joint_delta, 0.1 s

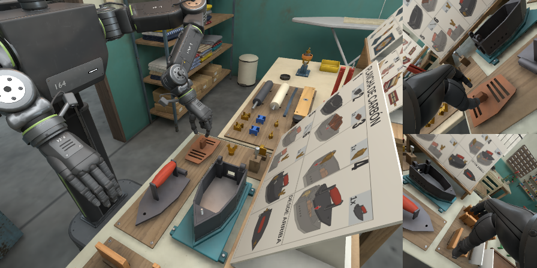R joints 122 70 -125 134 -121 64 -107, 454 -244 205, 0 0 -100, 100 -1 0, 81, tips 13 -10 103, 18 89 104, 3 90 105, -11 90 102, -24 88 86. L joints 99 41 -126 123 37 -62 101, 478 128 80, 0 0 -100, -100 3 0, 17, tips 13 -19 104, 13 -60 105, 5 -37 62, -8 -33 56, -18 -33 50. Torso joints 725. Base. Camera 773 -391 533, -39 69 -61, 88 47 -4

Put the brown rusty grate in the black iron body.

R500500500500501500500500t500500500 L477498495483475513502493t500493499i500507499m500499500r500500500l501500499 B500500500
